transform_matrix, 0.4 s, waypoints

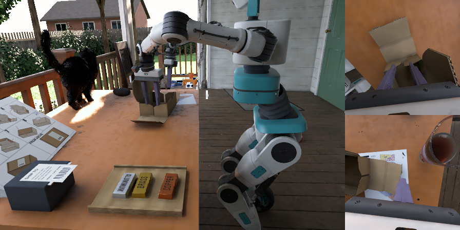R 539 -266 69, 9 7 -99, 6 -100 -6, 0. L 514 116 78, -1 -15 -99, 99 -15 1, 49. Base. Camera 127 1146 413, 25 -90 -35, -97 -25 -5
right matrix: 0.994 0.057 0.091 0.539 0.051 -0.996 0.067 -0.266 0.094 -0.062 -0.994 0.069; gripper: 0.000
left matrix: 0.146 0.989 -0.009 0.514 0.978 -0.146 -0.148 0.116 -0.148 0.013 -0.989 0.078; gripper: 0.049
base: 0.000 0.000 0.000

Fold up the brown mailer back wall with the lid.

right matrix: 0.999 0.042 0.001 0.536 0.042 -0.999 0.002 -0.278 0.001 -0.002 -1.000 0.032
left matrix: 0.148 0.989 -0.022 0.515 0.979 -0.150 -0.138 0.118 -0.140 -0.001 -0.990 0.066; gripper: 0.050
